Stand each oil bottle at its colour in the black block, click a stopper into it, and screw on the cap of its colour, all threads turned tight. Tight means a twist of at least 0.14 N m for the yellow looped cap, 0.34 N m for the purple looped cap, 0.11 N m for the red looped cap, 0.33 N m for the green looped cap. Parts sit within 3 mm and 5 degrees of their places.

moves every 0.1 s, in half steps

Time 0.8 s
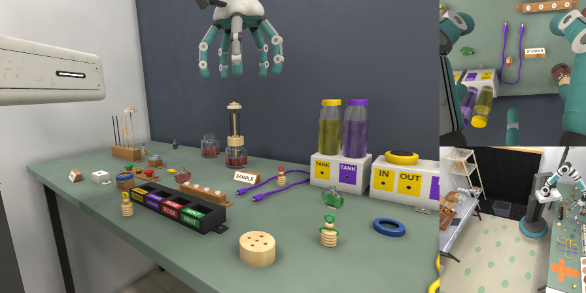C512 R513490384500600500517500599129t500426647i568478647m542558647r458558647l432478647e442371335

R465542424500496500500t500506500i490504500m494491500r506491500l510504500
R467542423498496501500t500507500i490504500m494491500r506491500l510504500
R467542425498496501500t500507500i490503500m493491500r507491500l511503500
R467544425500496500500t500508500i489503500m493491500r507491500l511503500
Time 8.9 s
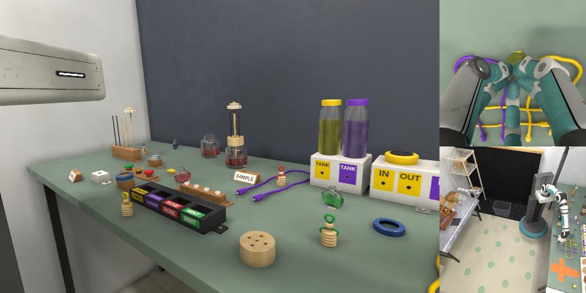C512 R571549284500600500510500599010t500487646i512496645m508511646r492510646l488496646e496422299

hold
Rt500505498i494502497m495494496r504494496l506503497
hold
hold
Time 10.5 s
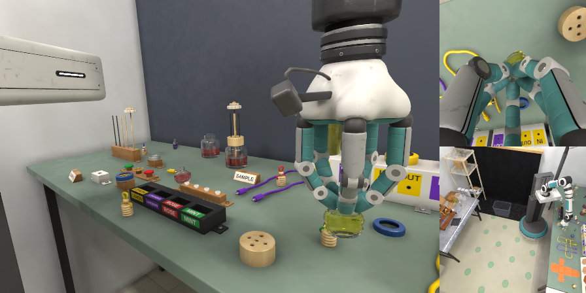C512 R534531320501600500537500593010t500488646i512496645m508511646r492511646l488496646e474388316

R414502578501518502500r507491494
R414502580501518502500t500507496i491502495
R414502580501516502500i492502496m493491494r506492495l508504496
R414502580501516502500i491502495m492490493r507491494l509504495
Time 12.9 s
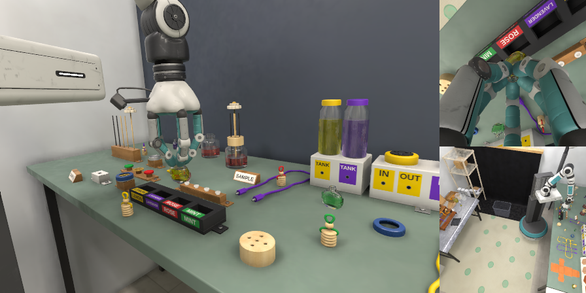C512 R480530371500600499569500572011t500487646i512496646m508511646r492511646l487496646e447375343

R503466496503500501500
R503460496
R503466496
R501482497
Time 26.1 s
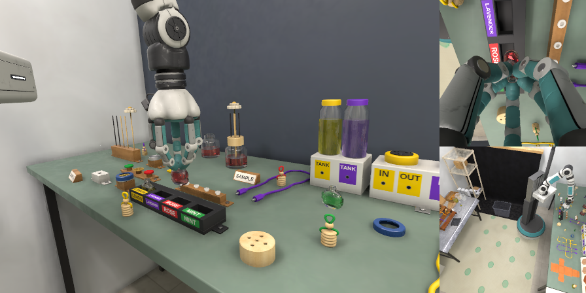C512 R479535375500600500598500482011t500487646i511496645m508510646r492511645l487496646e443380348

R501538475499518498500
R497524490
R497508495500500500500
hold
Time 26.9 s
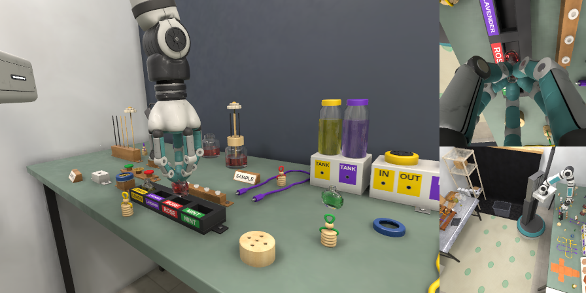C512 R479539373500600500598500478011t500487646i511496645m508510646r492511645l487496646e447383349

hold
R499514498
R499526498
R498530496500502500500
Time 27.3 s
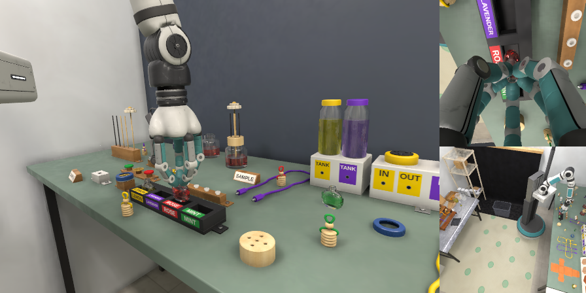C512 R479542373500600500597500478011t500487646i511496645m508510646r492511645l487496646e449385350

R498528496
R498526496
R499522498
R499514498i493502496r505492495
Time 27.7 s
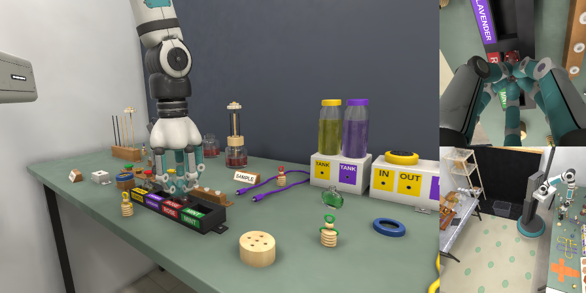C512 R479547373500600500597500477011t500487646i511496645m508510646r492511645l487496646e452389353

hold
hold
Rt500506497i495501497m494493495r504494497l507503496
Rt500502499i498500499m498497499r501498499l502501499
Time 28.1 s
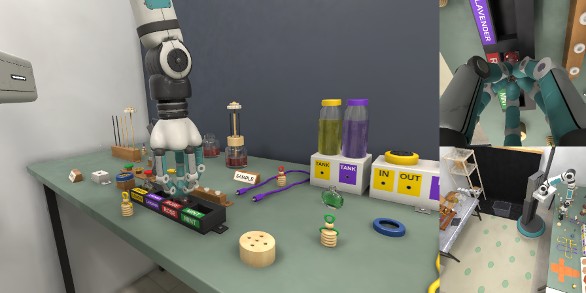C512 R479547373500600500597500477011t500487646i511496645m508511646r492511646l487496646e453389353

Rt500499500i501500500m501500500r500500499l499500500
Rr500501500
Rt500499500i501500500m500501500r500501500l499500500
Rm500501500r499501500
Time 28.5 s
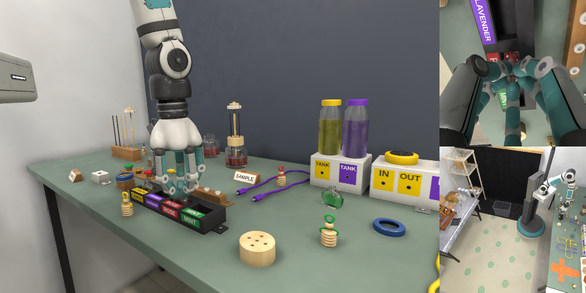C512 R479547373500600500597500477014t500486646i513496646m509512646r491512646l486495646e453389353

Rt500497500i503499500m502503500r498502500l497499500
Rm502503499r498502500
Rt500497500i503499500
Rt500498500i503499500m502502500l498499500
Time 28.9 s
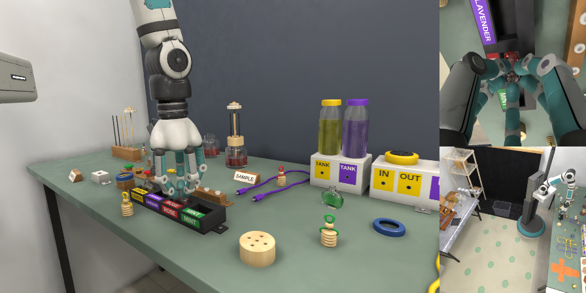C512 R479547373500600500597500477020t500482646i516495645m510515646r489515646l483494646e453389353

Rt500498501i503499501r499501501
Rm501501501l498500501
hold
Rt500499500r500501500
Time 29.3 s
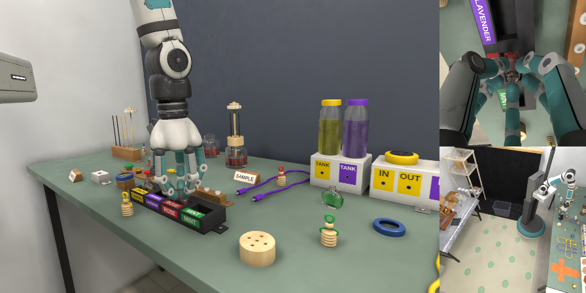C512 R479547373500600500597500477023t500481647i518494646m512516647r489515647l481494647e453389353

Rr500501500
Ri501500500
hold
R499496498t500499500i502499500m501501500r499501500l499499500
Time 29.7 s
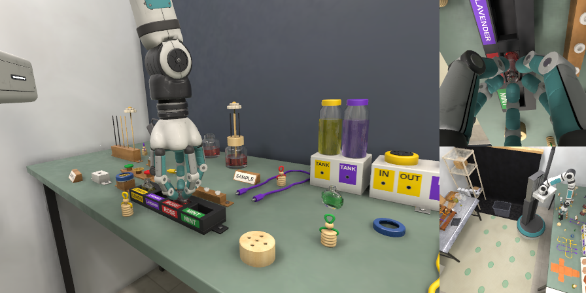C512 R479547373500600500597500477024t500480647i519494646m512516647r489516647l481494647e453389353

R501478497500498500500t500495500i505498501m503504500r497504500l495498500
R510460497500494500500t500492500i508497501m505507500r495507500l492497500
R544456499500480500500t500490500i510497500m506509500r493509500l490497500
R580464499500466500500t500489500i511497500m507510500r493509500l489496500
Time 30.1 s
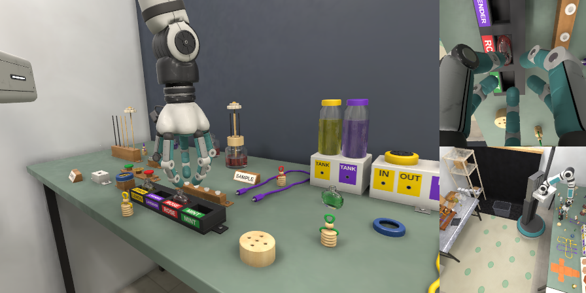C512 R486539373500600500599500488042t500471647i527491647m517523646r483523647l473491647e450385349

R601476497500458500500t500490500i511497500m506509500r493509500l490497500
R610486497500454500500
R613492498500450500500
R615492499500448500500l498499500
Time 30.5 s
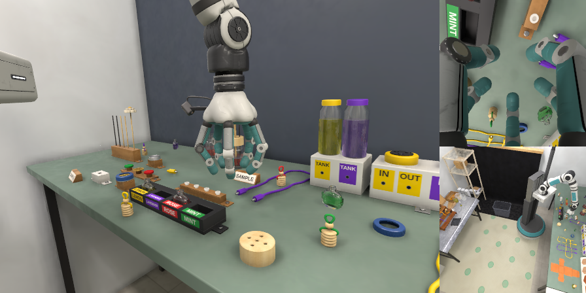C512 R510536373499600500597500523059t500462647i536489647m522530646r478531647l465489647e457389346

R617492498501448497500m501501500
R617494498501450497500
R615494497499450498500
R615492497500450500500
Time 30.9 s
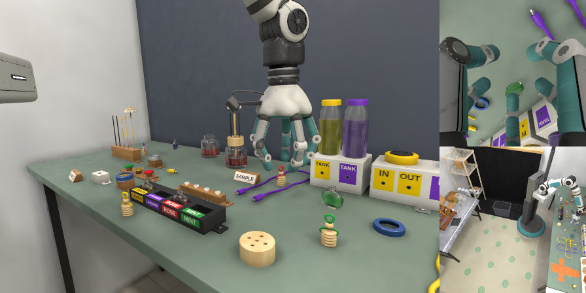C512 R536534373500600500582500558061t500462647i536488647m522531647r478531647l464488647e468398344

R613492498502450499500
R604494498501454497500
R581496498499464498500
R555496498499476498500
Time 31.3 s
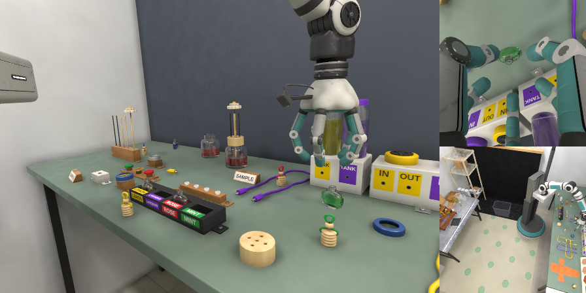C512 R556533373499600500561501579061t500462647i536488647m522531647r478531647l464488647e477411344

R526498498501488497500
hold
hold
hold
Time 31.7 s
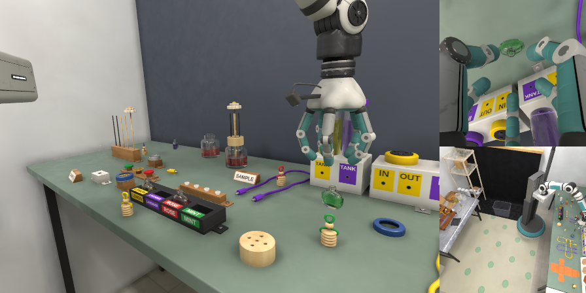C512 R558533373500600500558500581061t500462647i536488647m522531647r478531647l464488647e478413344

R498520496500500500500t500502500i498501500m499499500r501499500l502501500
R499538494t500506500i494502500m497496500r503496500l506502500
R499552494t500509500i491503500m495493500r505493500l509503500
R500552496t500510500i489503500m494491500r506491500l510503500
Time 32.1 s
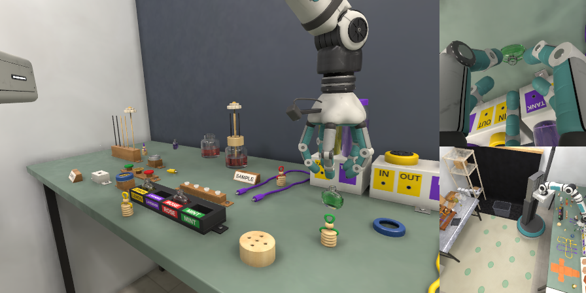C512 R558541373500600500558500581048t500469647i530491647m519526647r481526647l470490647e480417344

R498546496t500506500i494502500m493491500r507491500l506502500
R497532499t500506500i494502500m497496500r503496500l506502500
R497524499t500502500i498501500m499498500l502501500
R497522499t500505498i493502497m497496497r503496497l506502497
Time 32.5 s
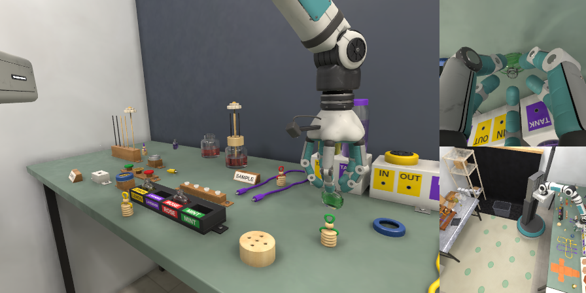C512 R558548373500600500558500581035t500476647i524493647m515521647r485521647l476492647e482422345

Rt500501500i498500500m499499500r501498500l502501500
R499504498t500503499i496501498m498497499r502497499l504501498
Rt500505498i492502497m495494497r504494497l508503497
Rt500499501i501500501m500500501r500500501l499500501
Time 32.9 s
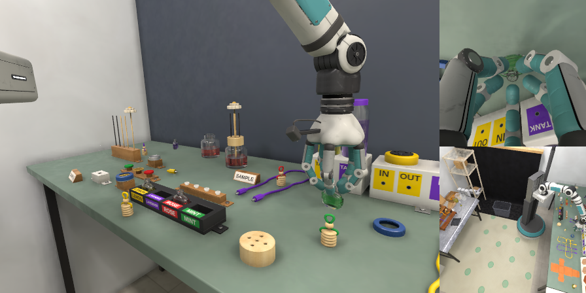C512 R559549373500600500558500581023t500480645i517494644m511516644r488516644l482494644e483423345

Rt500499502i502500502l498499502
R498500496t500502501i500500502m500500502r500500502l500500502
R498498496t500507500i494502501m497495501r504495501l505502501
Ri495501500m494492500r506492500l505502500
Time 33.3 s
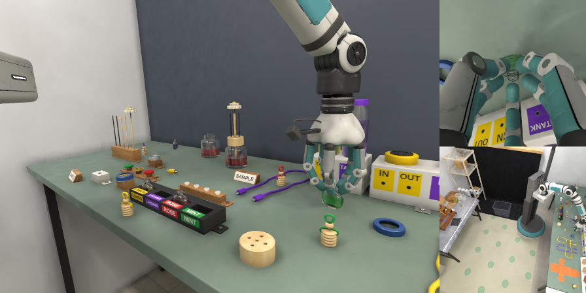C512 R559549372500600500558500581021t500483647i517495647m511515647r489515647l482495647e483423345

Rt500505500i494502500m497495500r503495500l505502500
Ri497501499m498497499r502497499l504501499
Rt500504498i494502497m497496497r503496497l506502497
Rt500506496i490503494m494492494r506492494l509503494
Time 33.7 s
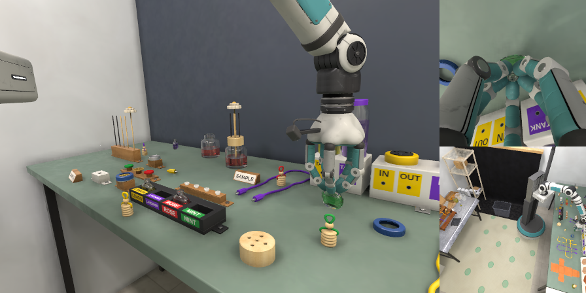C512 R559549372500600500558500581012t500486646i513496646m508511646r492511646l487496646e483423345

Rt500508495i488504493m493490493r508490493l511503493
Ri489504494r507491494
Rr506491494l509503495
hold
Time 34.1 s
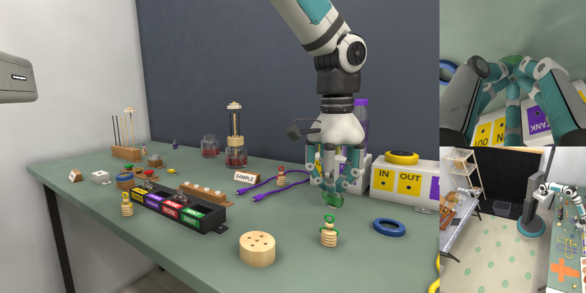C512 R559549372500600500558500581011t500487646i512496646m508511646r493510646l488496645e483423345

hold
R496476497
R492450497
R473430495500496500500
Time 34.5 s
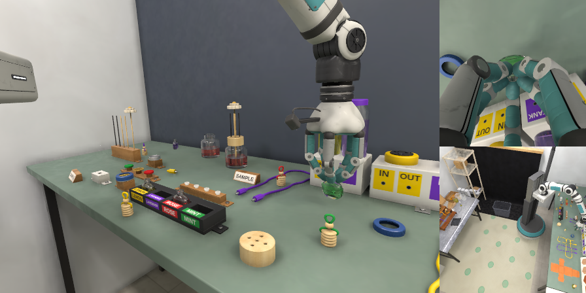C512 R557542372500600500558500582011t500487646i512496646m508511646r493510646l488496645e481419344

R448428490500492500500
R422440487500490500500
R401460484501488502500
R387482482501484502500
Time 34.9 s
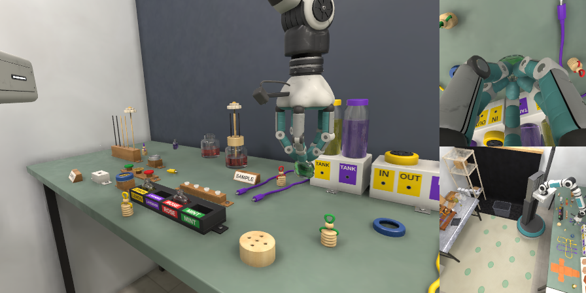C512 R539530370500600501551499586011t500487646i512496646m508511646r493510646l488496645e471401342

R381494480500482500500
R378500479498484501500
R378502479499484503500
R381504480501484502500
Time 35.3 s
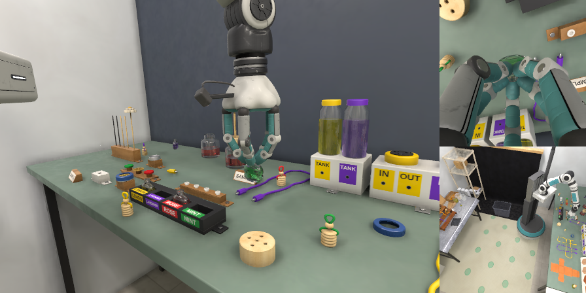C512 R513530366500600500539500592011t500487646i512496646m508511646r493510646l488496645e458388341

R387506482500486500500m495491494l508504495
R398516483500486500500
R412528485501488502500
R443538488499492503500
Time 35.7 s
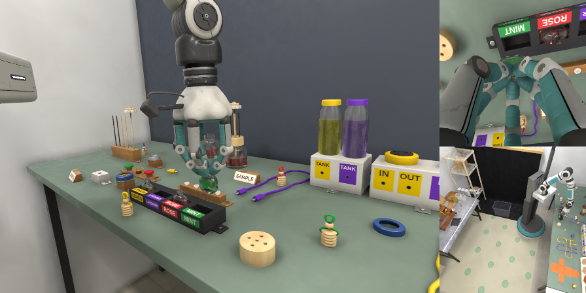C512 R493534363500600501530499595010t500487646i512496646m508511646r493510646l488496645e450382340

R470540493
R489526496
R496508497
hold
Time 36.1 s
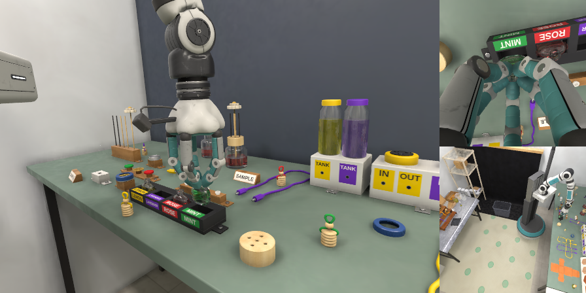C512 R491539363500600500530500596010t500487646i512496646m508511646r493510646l488496645e453384342

hold
hold
hold
hold
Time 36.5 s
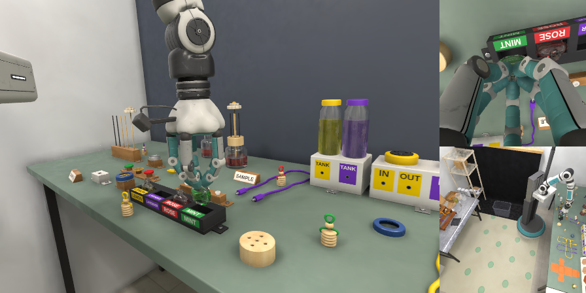C512 R491539363500600500530500596010t500487646i512496646m508511646r493510646l488496645e453384342

R499514498
R499526498
R499530498
R499528498
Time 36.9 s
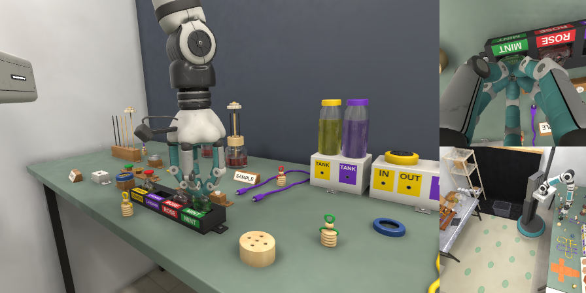C512 R491544363500600500530500596010t500487646i512496646m508511646r493510646l488496645e456387344

R499526498
R496524497
hold
R499504498
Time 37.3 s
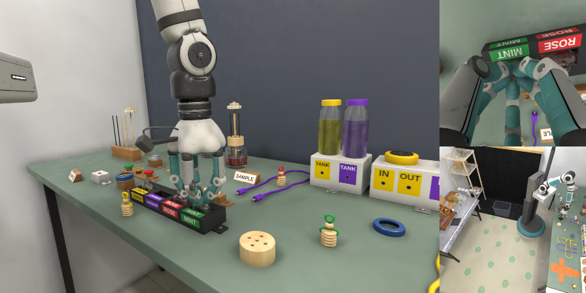C512 R491547363500600500530500596010t500487646i512496646m508511646r493510646l488496645e459390346

hold
hold
R499502498t500506497i492503495m496494496r504493496l506503497
Rt500502499i497501499m499498499r501498499l502501499
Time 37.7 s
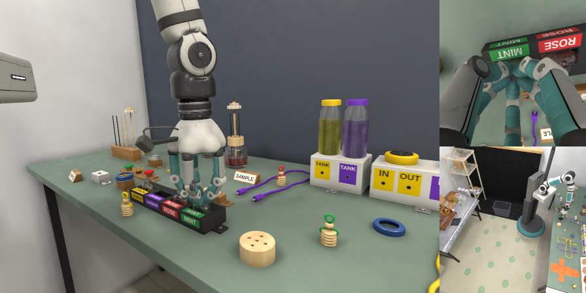C512 R491547363500600500530500596011t500487646i512496646m508511646r492511646l487496645e459390346

Rt500499500i501500500m501500500r500501500l499500500
hold
Rt500499500i501500500m500501500r500500499
Rt500499500i501500500m500501500r499501500l499500500
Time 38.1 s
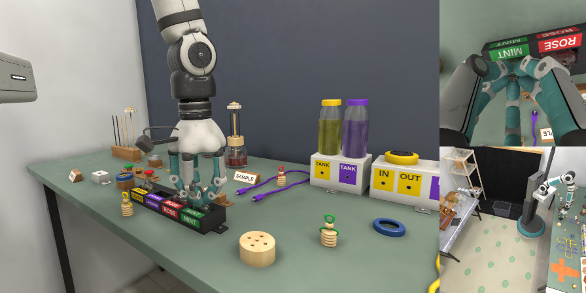C512 R491547363500600500530500596014t500485646i514496646m509512646r492512646l486496646e459390346

Rt500497500i503499500m502503500r498502500l497499500
Rt500496500i504499500r497503500l496499500
Rt500497500i504499500l497499500
Ri503499500r498502500
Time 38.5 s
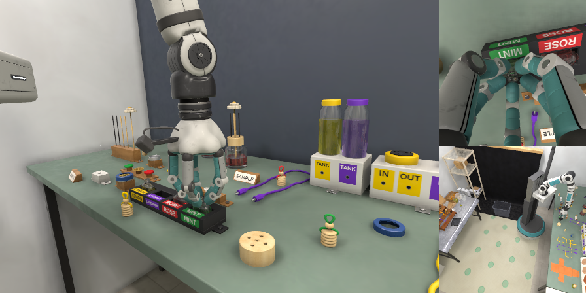C512 R491547363500600500530500596021t500481646i517495646m510515646r489515646l483495645e459390346

Rt500499500m501501500l498499500
Rr499501501l499499501
Rl499499501
hold
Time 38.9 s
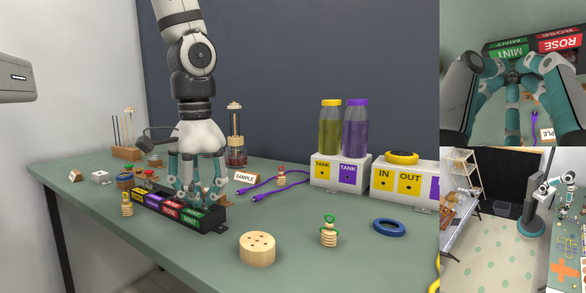C512 R491547363500600500530500596023t500481646i519494646m511515646r488516647l481494646e459390346

hold
R499480498
R499458498m501501500
R498438496
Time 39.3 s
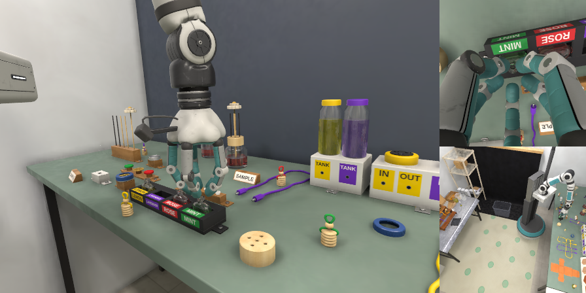C512 R491541363500600500530500596024t500481646i519494646m511516646r488516647l481494646e456387344

R498430496
R499438498
R497456499
R499478498
